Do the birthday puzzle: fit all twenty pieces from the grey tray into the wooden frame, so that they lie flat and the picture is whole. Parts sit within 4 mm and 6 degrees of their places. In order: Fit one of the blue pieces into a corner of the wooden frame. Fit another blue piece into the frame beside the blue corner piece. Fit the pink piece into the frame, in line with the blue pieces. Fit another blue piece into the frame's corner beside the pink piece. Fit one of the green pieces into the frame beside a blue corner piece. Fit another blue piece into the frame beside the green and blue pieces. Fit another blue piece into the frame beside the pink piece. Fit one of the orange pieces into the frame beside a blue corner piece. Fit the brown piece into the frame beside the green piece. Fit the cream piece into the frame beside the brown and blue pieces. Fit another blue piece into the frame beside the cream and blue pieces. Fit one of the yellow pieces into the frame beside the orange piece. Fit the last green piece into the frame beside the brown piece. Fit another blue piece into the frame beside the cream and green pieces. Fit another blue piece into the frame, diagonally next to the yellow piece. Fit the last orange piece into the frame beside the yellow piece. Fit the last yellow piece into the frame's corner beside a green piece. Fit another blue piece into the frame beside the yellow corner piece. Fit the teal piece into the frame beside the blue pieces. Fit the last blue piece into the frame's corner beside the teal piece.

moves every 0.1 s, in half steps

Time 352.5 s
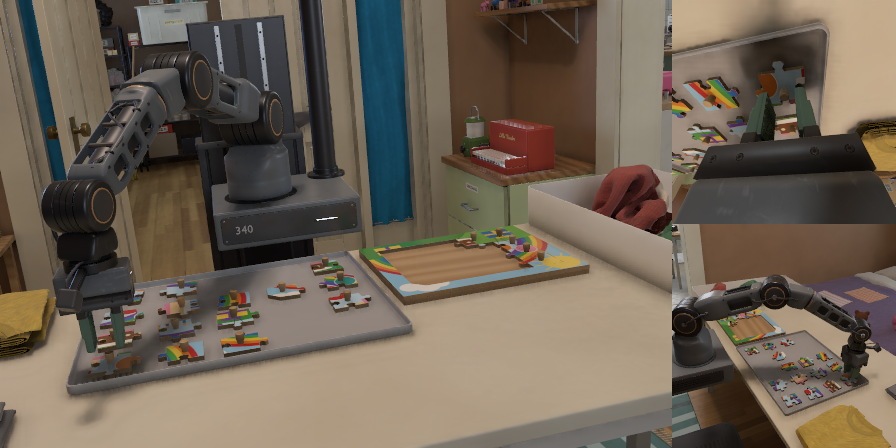C516 R409601469500600500403500476027e430517548

R499534507
R500534506
R500522506
R502512507
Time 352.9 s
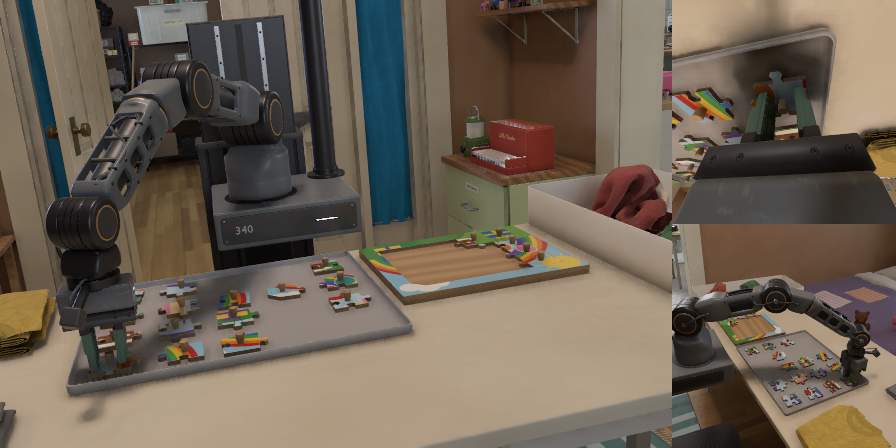C516 R409607469498600500403499476027e430521547

hold
hold
R500500506500500500473
hold
hold
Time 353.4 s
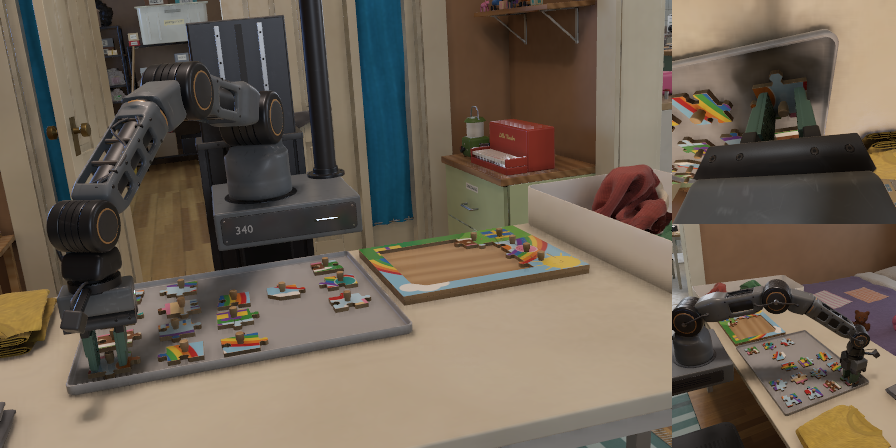C516 R409608469498600500403499476027e430521546

hold
hold
hold
hold
hold
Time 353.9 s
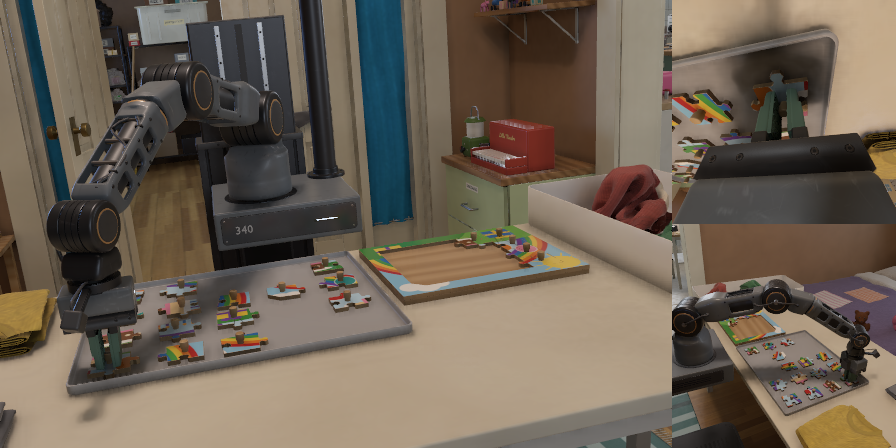C516 R409608469498600501403499476011e430521546

R503474508
R513450512
R540446527
R568462545
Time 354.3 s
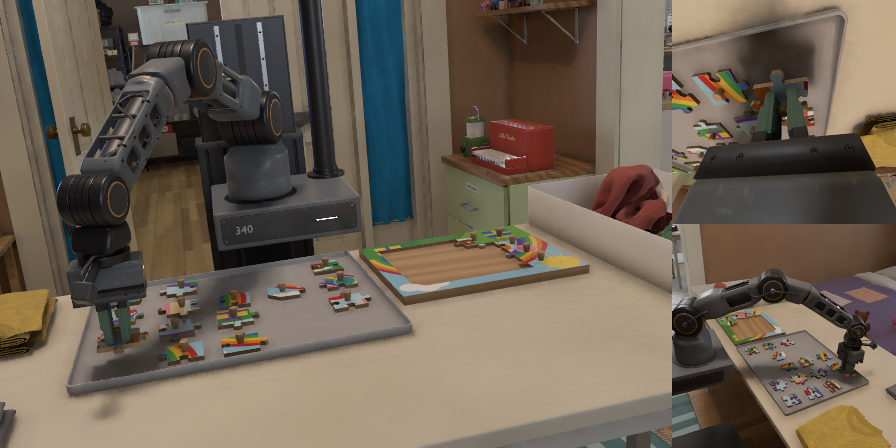C516 R413600471498600500403499476011e432512549

R584478554
R591492558
R592500560
R592500560
